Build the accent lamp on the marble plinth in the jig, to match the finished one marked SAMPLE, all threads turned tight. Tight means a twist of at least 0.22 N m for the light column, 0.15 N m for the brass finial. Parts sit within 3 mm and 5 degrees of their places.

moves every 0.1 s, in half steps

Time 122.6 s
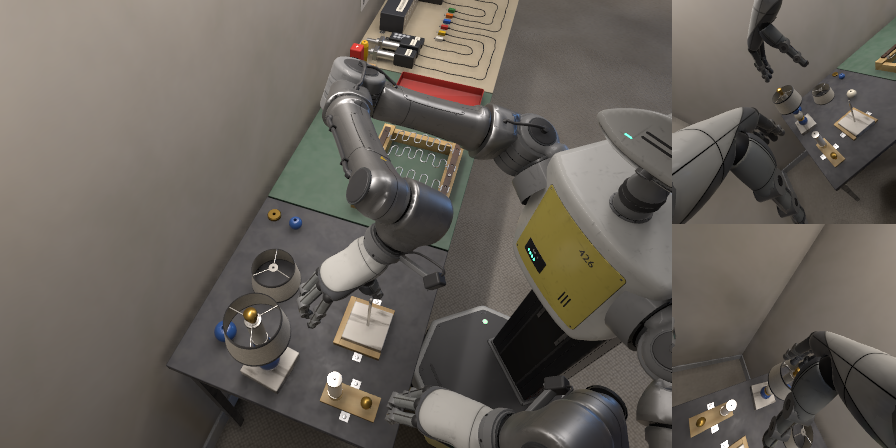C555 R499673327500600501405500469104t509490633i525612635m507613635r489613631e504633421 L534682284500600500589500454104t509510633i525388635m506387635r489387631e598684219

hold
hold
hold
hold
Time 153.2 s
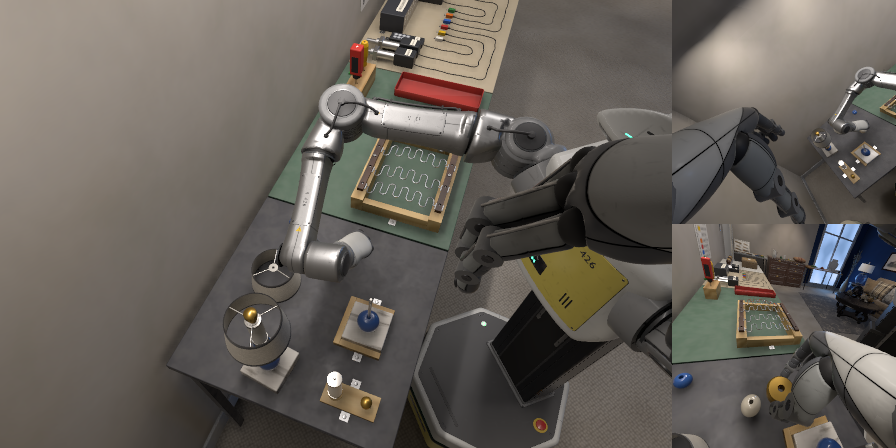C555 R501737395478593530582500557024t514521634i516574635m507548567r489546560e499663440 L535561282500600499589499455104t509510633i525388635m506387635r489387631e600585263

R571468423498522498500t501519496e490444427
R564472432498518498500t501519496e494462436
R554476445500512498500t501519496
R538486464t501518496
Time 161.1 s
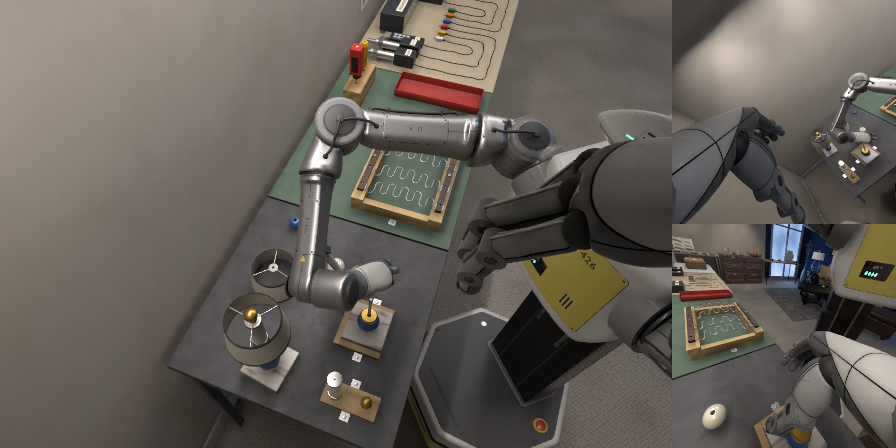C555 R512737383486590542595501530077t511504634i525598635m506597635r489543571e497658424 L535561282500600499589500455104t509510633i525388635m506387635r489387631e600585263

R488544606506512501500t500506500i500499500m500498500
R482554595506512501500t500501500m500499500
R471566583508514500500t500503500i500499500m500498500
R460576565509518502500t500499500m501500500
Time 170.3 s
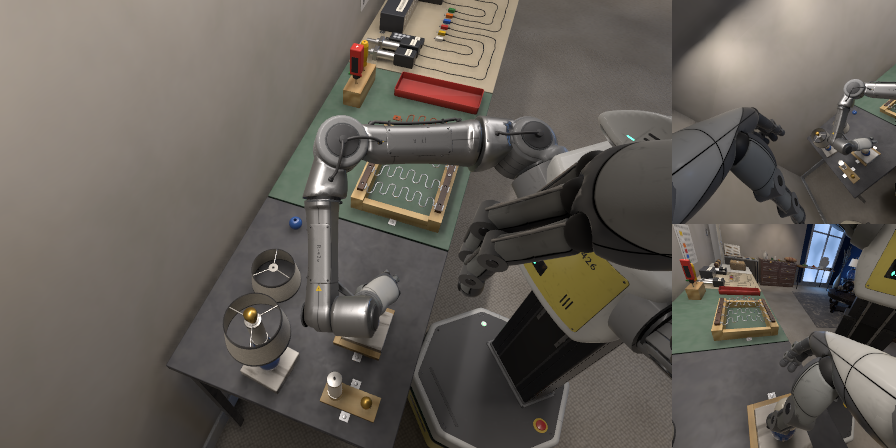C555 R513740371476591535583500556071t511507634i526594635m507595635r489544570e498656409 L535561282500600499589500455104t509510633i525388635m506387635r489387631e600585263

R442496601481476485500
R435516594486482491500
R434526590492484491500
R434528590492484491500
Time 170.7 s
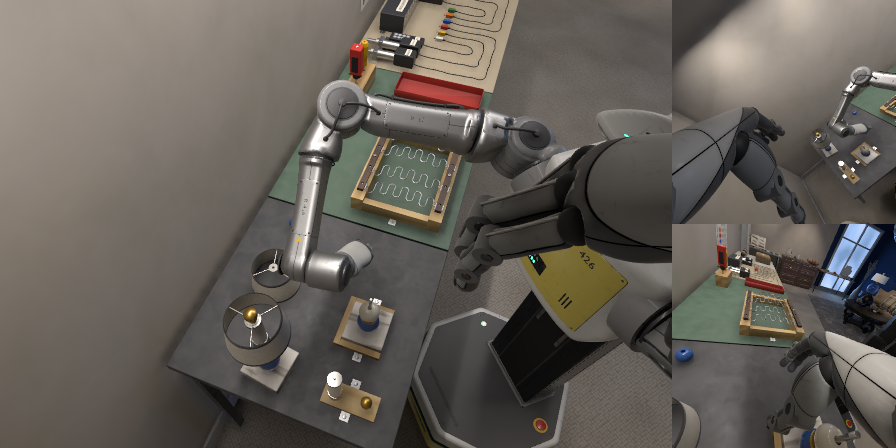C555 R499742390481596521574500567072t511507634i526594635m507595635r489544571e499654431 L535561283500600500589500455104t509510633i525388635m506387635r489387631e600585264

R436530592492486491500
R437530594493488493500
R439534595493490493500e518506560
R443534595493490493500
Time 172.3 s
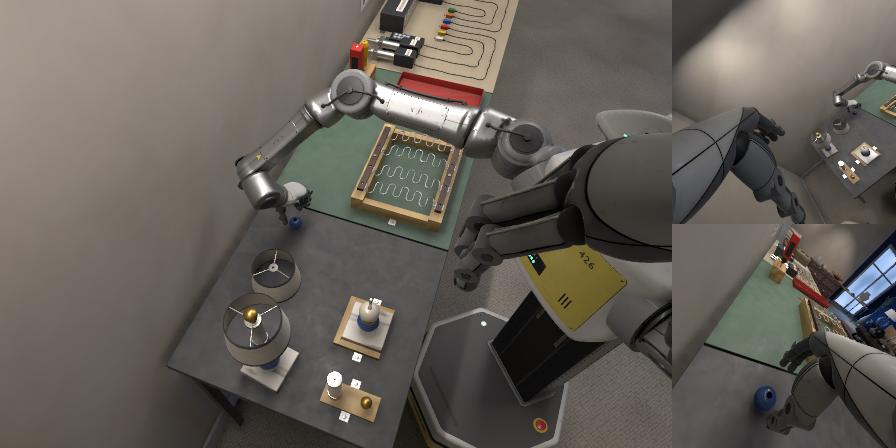C555 R462768452501600500563500578072t511507634i526594635m507595635r489544571e508668462 L535561283500600499589500455104t509510633i525388635m506387635r489387631e600585264

R502498500500500502500
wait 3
R504496499
hold
R502506500t500503500i500497500m500496500
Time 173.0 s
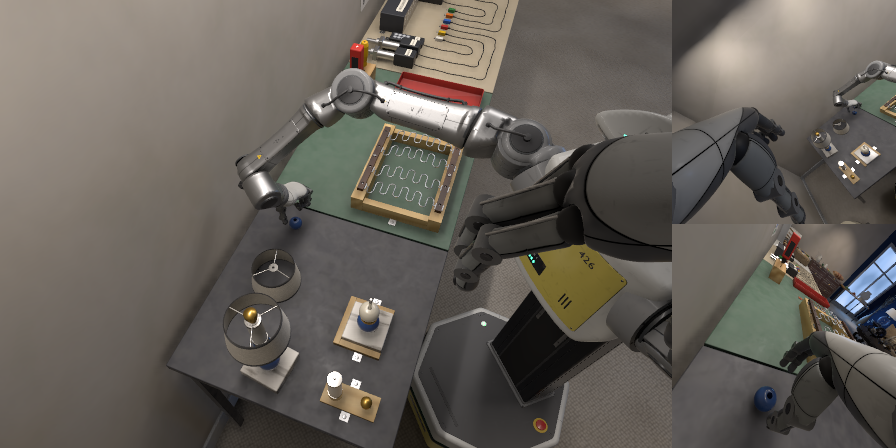C555 R462767452500600500563500578072t511507634i526594635m507595635r489544571e508668462 L535561283500600499589500455104t509510633i525388635m506387635r489387631e600585264

R502526498t501506500i500493500m500493500
R502540498t501509500i500490500m500490500
R502544498t502510500i500489500m500490500
R502542498t502510500i500490500m500489500e489528476
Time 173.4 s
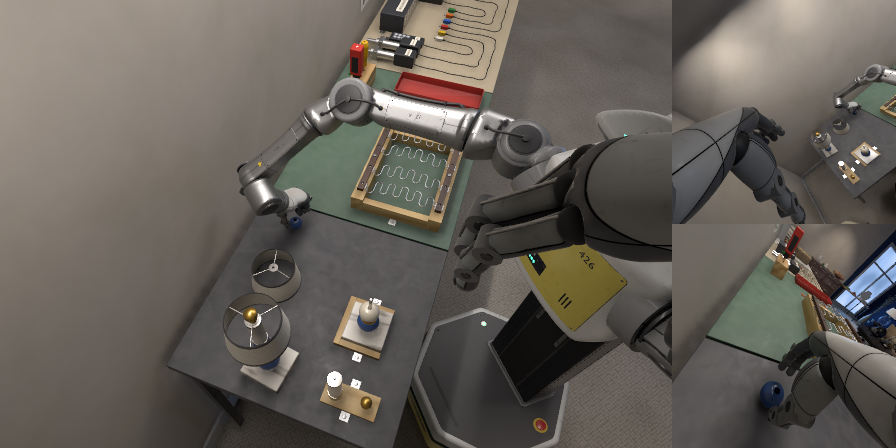C555 R462775452501600500563500578052t513516634i526584636m507585635r489544571e507673460 L535561283500600499589500455104t509510633i525388635m506387635r489387631e600585264

R502538498t502510500i500490500m500489500e492530479
R504526499t502509500i500489500m500489500e495524487
Rt501509500i500494500m500495500
Rt500502499i499498499m500498499
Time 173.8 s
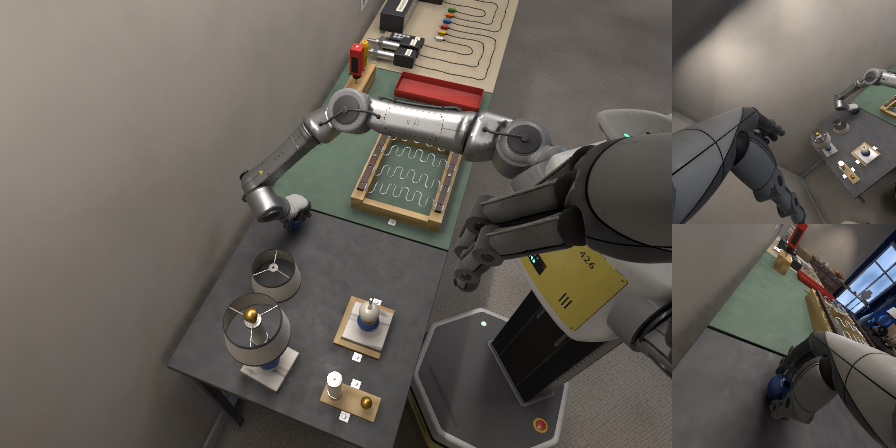C555 R462781452500600500563500578035t514523635i526574636m507575636r489544571e506677458 L535561283500600499589500455104t509510633i525388635m506387635r489387631e600585264

Rt501511497i499495498m499494497r500500498
Rt502519495i498491497m499491496r500500497
Rt502522495i499490498m499490497r500500497
Rt502522495i499489498m500489497r500500497
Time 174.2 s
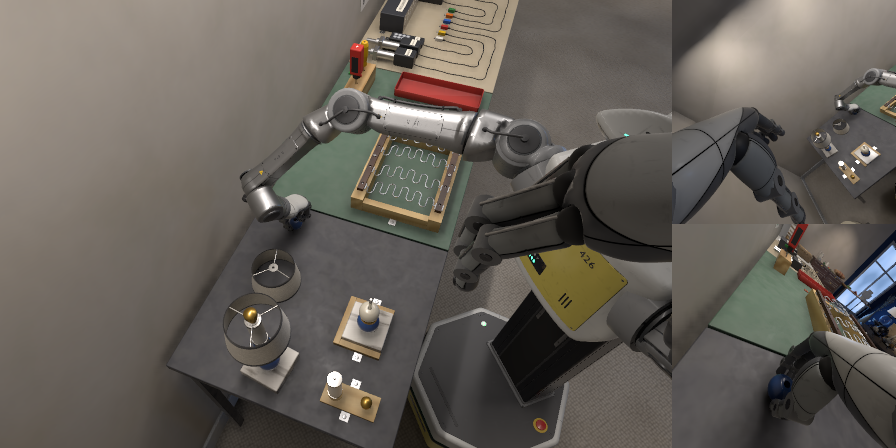C555 R462781452500600500563500578034t514524634i526574635m506574635r489544568e506677458 L535561283500600499589500455104t509510633i525388635m506387635r489387631e600585264

Rt502521495r500500497
R502498500t501521494r500500497
Rt501515497i498493498m500493498r500501497
Rt501515497r500501497
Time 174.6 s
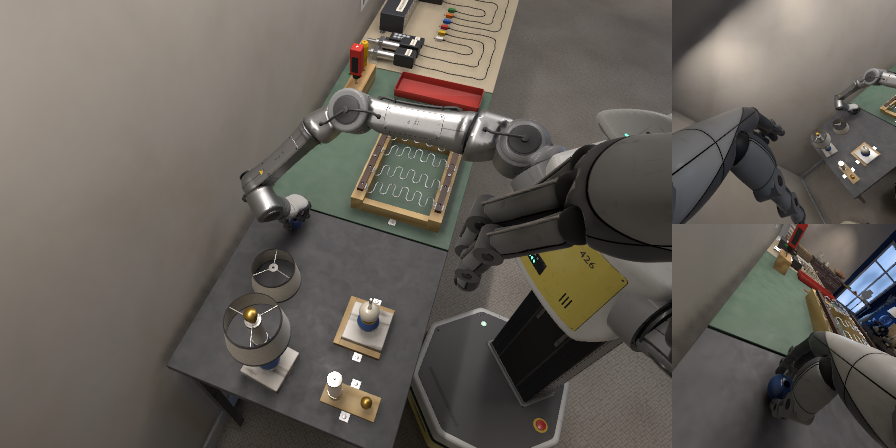C555 R462781452500600500563500578034t514524634i526573636m507574635r489544565e506677458 L535561283500600499589500455104t509510633i525388635m506387635r489387631e600585264

Rt501515497r500501497
Rt501515497
R503482495t501515497r500501498
R507454493t501515497
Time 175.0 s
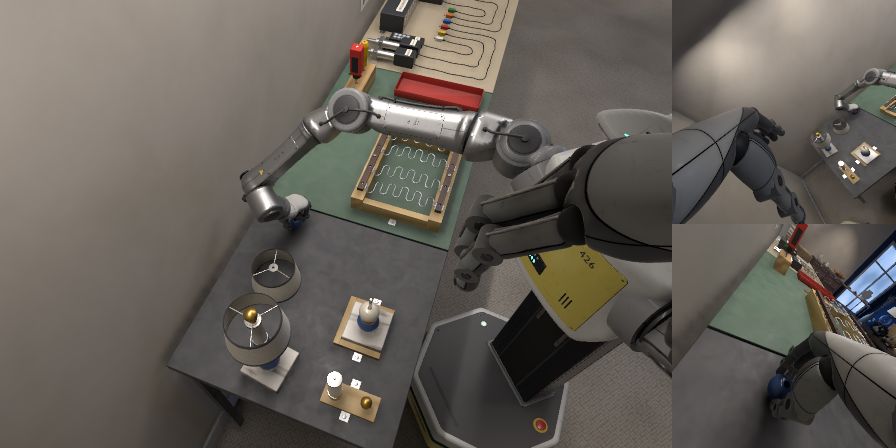C555 R462780451500600500563500578034t514524634i526574635m507574636r489545561e506676458 L535561283500600499589500455104t509510633i525388635m506387635r489387631e600585264

R520436476500502500500t501515497r500501499
R537432450500504500500t501516496i499492498m500492497
R551438429502506500500t501518496i499491498m500491497
R556446420502506498500t501521495i499490497m500490496
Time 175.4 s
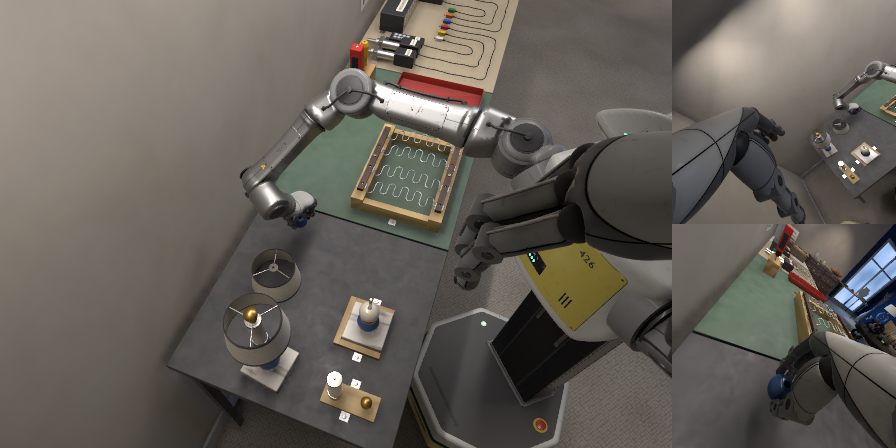C555 R467769445499600500564501577034t514524634i526574635m507574635r489546560e507666461 L535561283500600499589500455104t509510633i525388635m506387635r489387631e600585264

R559450415500506498500t501522495i499489497
R559450415500508498500t501521494
R561452417499508496500t501522495i498490498
R561452417499508496500t501522495e489478474
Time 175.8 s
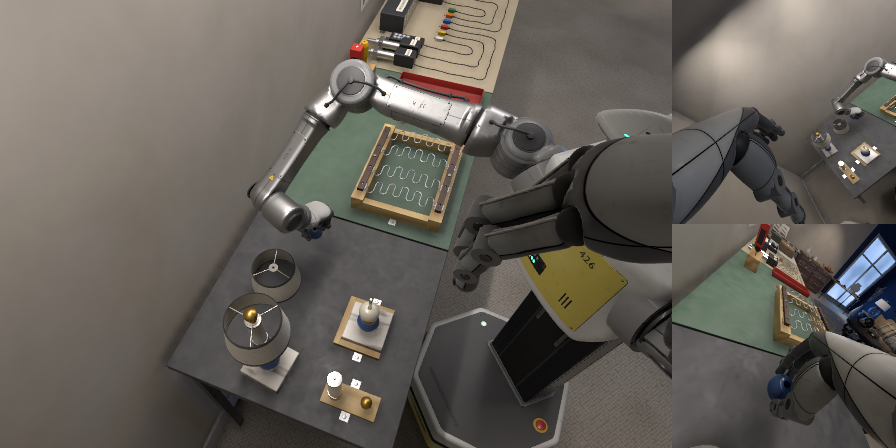C555 R481757425500600501568500573034t514524634i526573635m507574635r489546560e507660459 L535561283500600499589500455104t509510633i525388635m506387635r489387631e600585264

R561452417500506498500t501521495
R559450415500506498500t501521495
R559450415499508496500t501521495
R559452417499508496500t501521495
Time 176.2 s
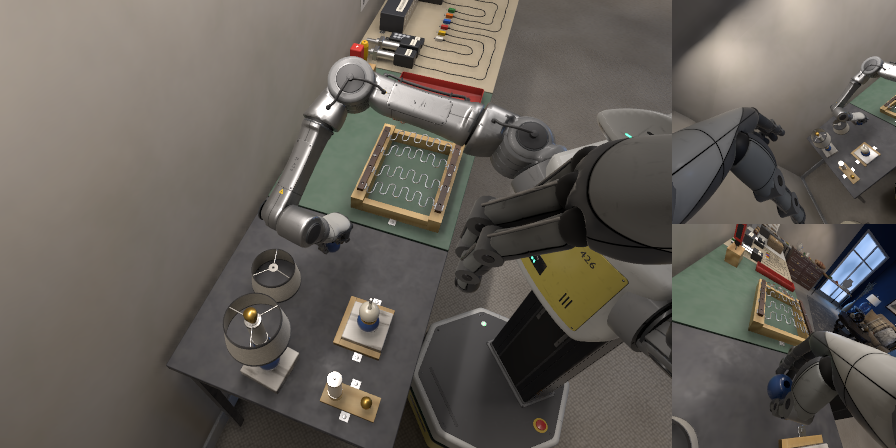C555 R492748410500600501571500570034t514524634i526574636m507574635r489546560e505656454 L535561282500600500589500455104t509510633i525388635m506387635r489387631e600585263

R561452415500506498500t501521495i498489497
R561452415500506498500t501521495
R559452415500508498500t501521495e484486450
R561452415499508496500t501521495e485482444
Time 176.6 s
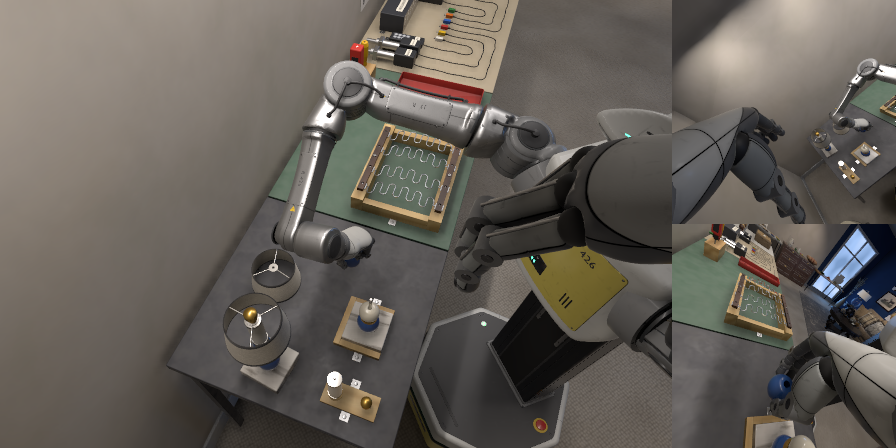C555 R506737391501600501575499566034t514524634i526574636m507574635r489546560e502653445 L535561283500600499589500455104t509510633i525388635m506387635r489387631e600585263

R556456422499506496500t501521495
R547464436498504498500t501521495
R533474459498504498500t500521495
R515488483t500521495
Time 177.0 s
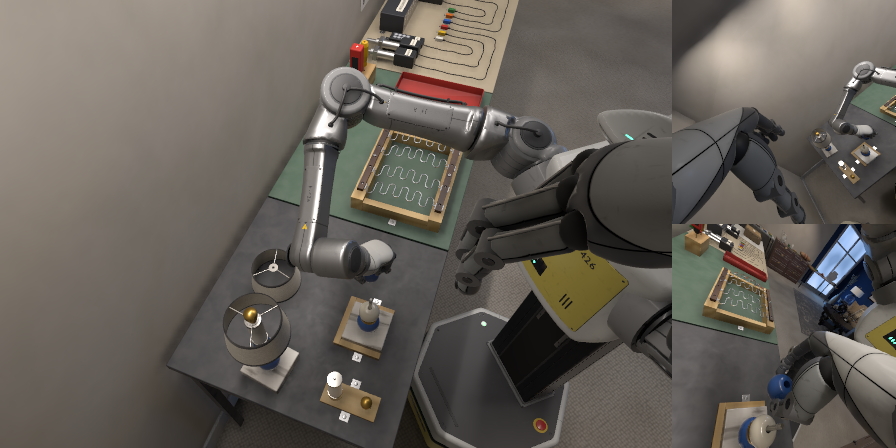C555 R515730378501600501577499564034t514524634i526574636m507574635r489546560e500649436 L535561282500600500589500455104t509510633i525388635m506387635r489387631e600585264

Rt500518496i499491498m500491498
Rt500515497i499493498m500493498
Rt500515497
Rt500515497
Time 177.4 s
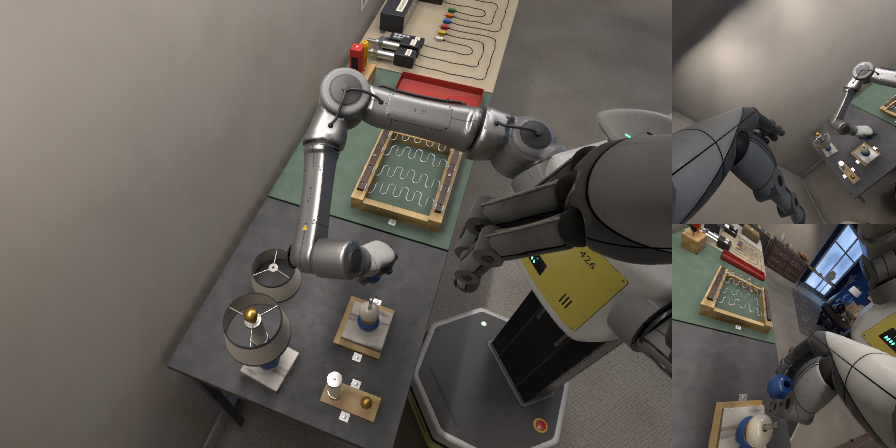C555 R516729377502600500577498563034t514524634i526574635m507574636r489546560e500650435 L535561282500600500589500455104t509510633i525388635m506387635r489387631e600585264

Rt500515497
Rt500515496
Rt500515497
Rt500515497
Rt499515497
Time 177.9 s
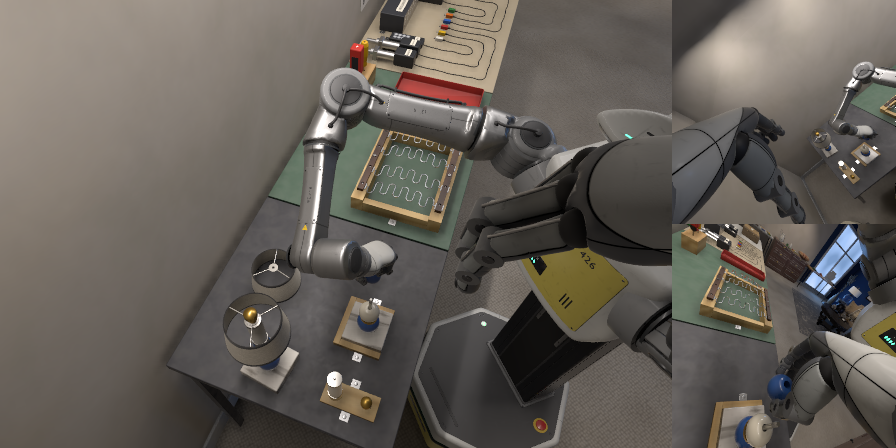C555 R516729377502600500577498563034t514523634i526574635m507574636r489546560e500650435 L535561282500600500589500455104t509510633i525388635m506387635r489387631e600585264

R502498491t500515497
R502500477t499515497
R499504465t499515497
R498510460498500502500t499515497
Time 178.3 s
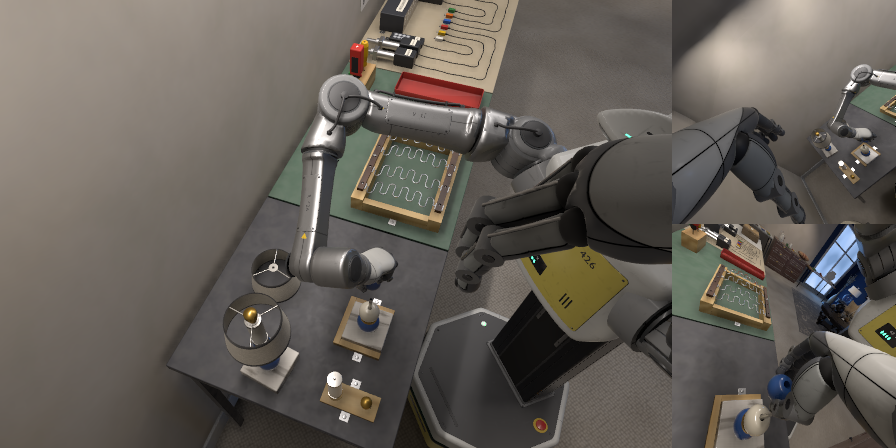C555 R516730373502600500577498563034t514523634i526574635m507574636r489546560e499651431 L535561282500600499589500455104t509510633i525388635m506387635r489387631e600585264

R499512462t499515497
R501510471498500500500t499515497
R503510483t500516496i499492498m500492497
R503512495498500500500t500516496
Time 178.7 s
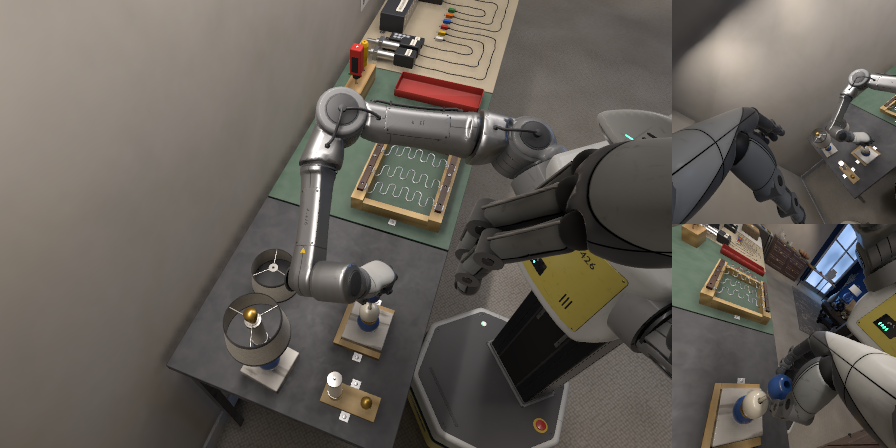C555 R515733366502600500577499563034t514523634i526574635m507574635r489546560e498653425 L535561282500600500589500455104t509510633i525388635m506387635r489387631e600585264

R502516502t499516496
R502522502t499516496
R502532502t499516497
R500544502t500516497
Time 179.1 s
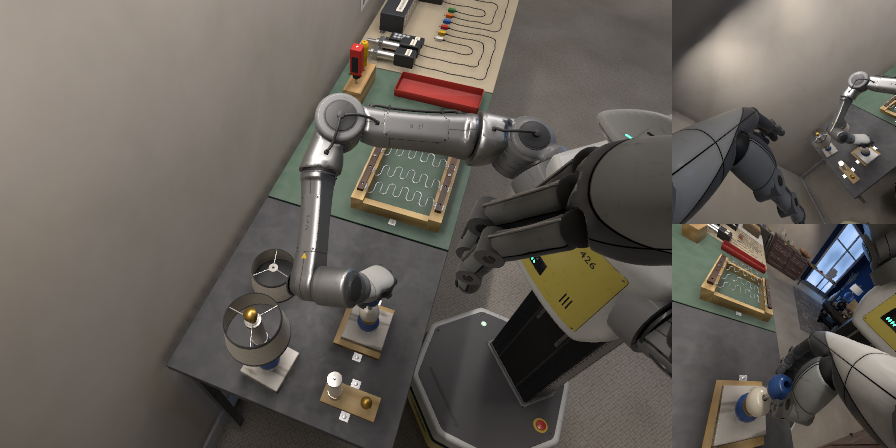C555 R515739366502600499577499563034t514523634i526573635m507574635r489546560e498656424 L535561282500600500589500455104t509510633i525388635m506387635r489387631e600585264

R500546500t500516497
R502540502t500518496i498492498
R502526502t500520496i498491498m499491497
Rt500521495i498490498
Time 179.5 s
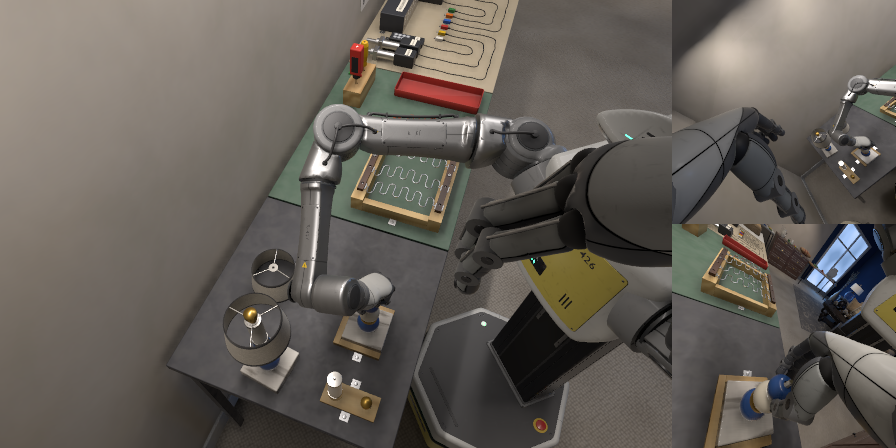C555 R515747366502600499577499563034t514524634i526574635m507574635r489546560e497662423 L535561282500600500589500455104t509510633i525388635m506387635r489387631e600585264

Rt500521495
Rt500521495i498489497m500490496
Rt499515497i499493498m500493498
Rt500507499i499496499m500496499
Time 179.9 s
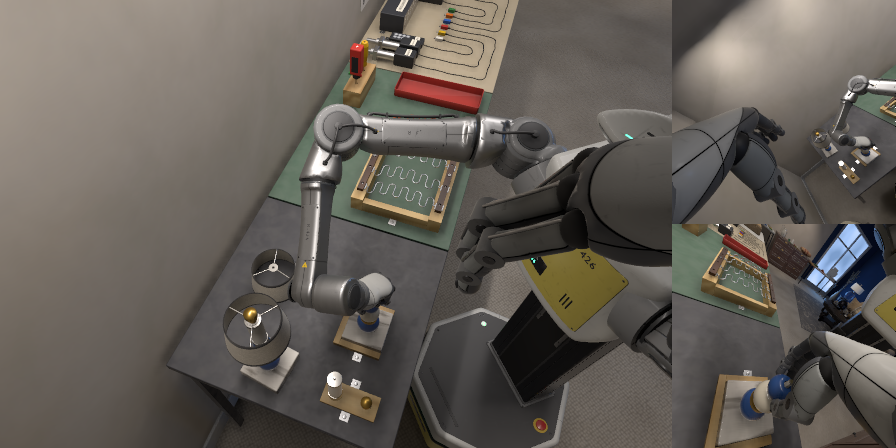C555 R515747366502600499577499563034t514523634i526574635m506574635r489546560e497662423 L535561282500600500589500455104t509510633i525388635m506387635r489387631e600585264

Rt500501500i500500501m500500501
R502500502500502500500t500500499i500501500m500501500
Rt500499500
Ri500501499m500501499
R502498500500502500500i500501500m500501500
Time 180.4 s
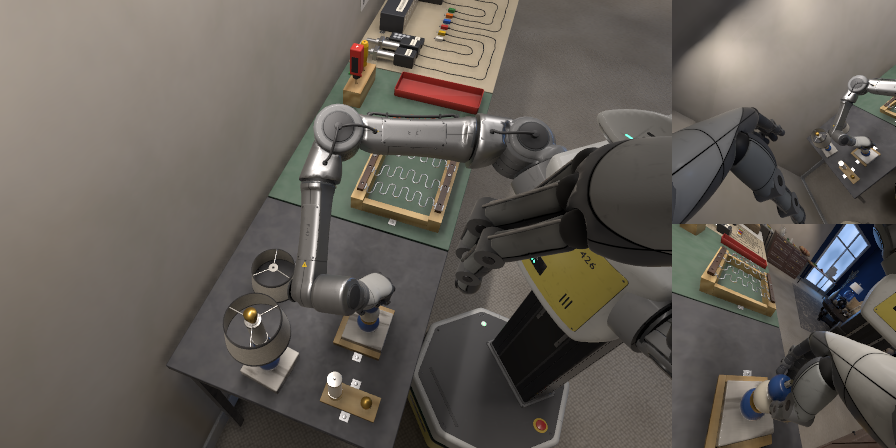C555 R515747366502600499578499563038t514521634i526575635m506576635r489546560e497662423 L535561282500600500589500455104t509510633i525388635m506387635r489387631e600585264

Rt499496500i500505500m500506500r500500501
Rt499493500i500510500m500509500r500498505
R502484502t498490500i500512500m500511500r500499506e501484496
R502456502500498500500i500509500m500509500r500499506e503466504
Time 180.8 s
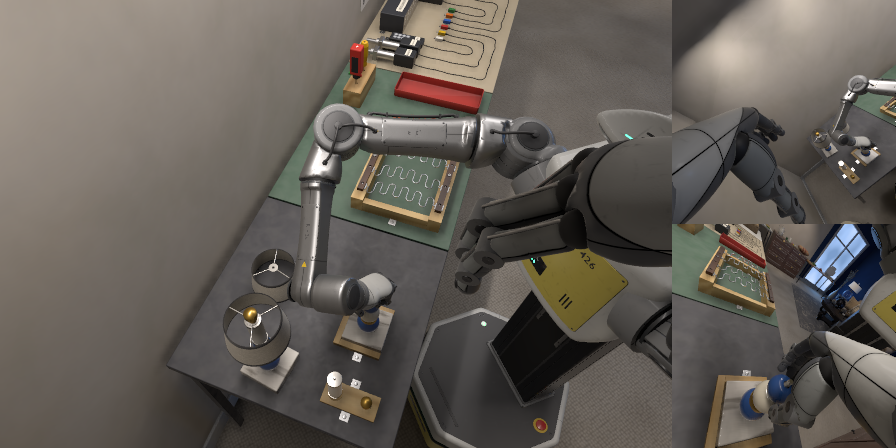C555 R515747366502600499578499562050t513516634i526583635m506583635r489545563e497661423 L535561282500600500589500455104t509510633i525388635m506387635r489387631e600585264

R497434496500488500500t500497500r500499506
R493424483500474500500
R486436470500460502500r500499503
R477458458500446502500
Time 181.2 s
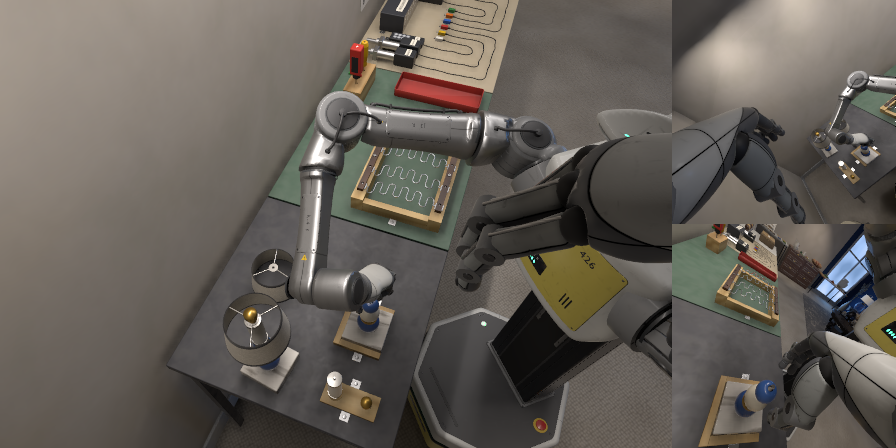C555 R513732363501600499566500575062t512512634i526589635m506590635r489544571e498652419 L535561283500600499589500455104t509510633i525388635m506387635r489387631e600585264

R472484448502438502500
R468504443502436502500
R468518441500436502500e512488406
R468528439498436502500e518482405
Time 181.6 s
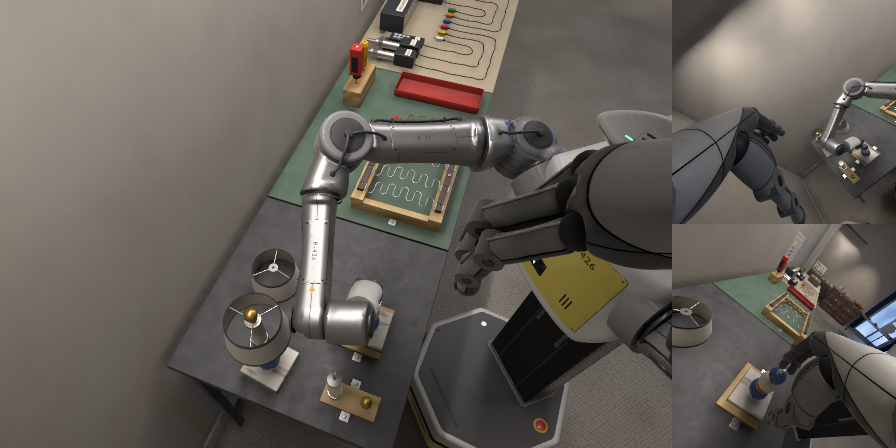C555 R507731353502600500532499595062t512512634i526589635m506590635r489543571e500649402 L535561282500600500589500455104t509510633i525388635m506387635r489387631e600585264

R467534435498434502500e520492413
R469536433498434502500e518510423
R466538429499434504500
R465538425499436504500
